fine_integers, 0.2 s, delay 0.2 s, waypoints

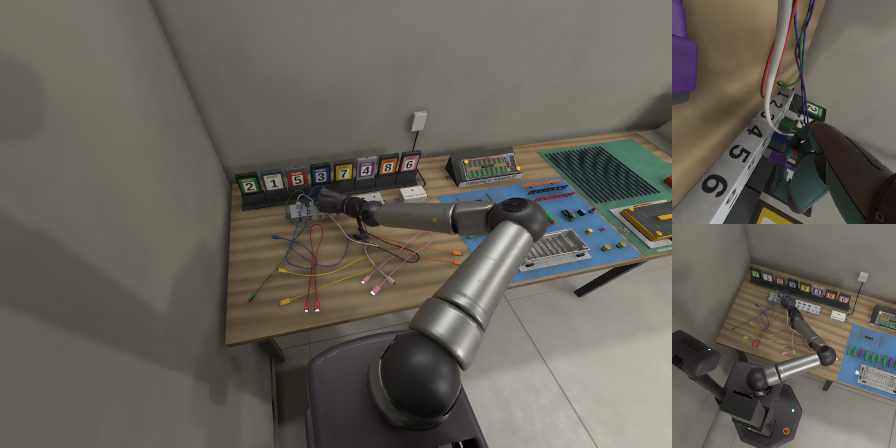R 672 42 68, 93 -3 -36, 0 100 -7, 4, tips 19 33 106, 18 58 108, 7 45 62, -10 43 55, -22 42 51. Base. Camera 16 138 762, 60 -12 -79, -19 -98 0
67195,4190,6832,-429,19378,-665,383,1950,3305,10628,1825,5829,10781,672,4547,6236,-981,4313,5529,-2225,4237,5073,0,0,0

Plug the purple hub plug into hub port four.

67266,4160,6225,-271,19307,-534,0,1961,4229,10179,2028,4727,10091,676,4533,6123,-992,4340,5519,-2192,4233,5095,-52,-48,2
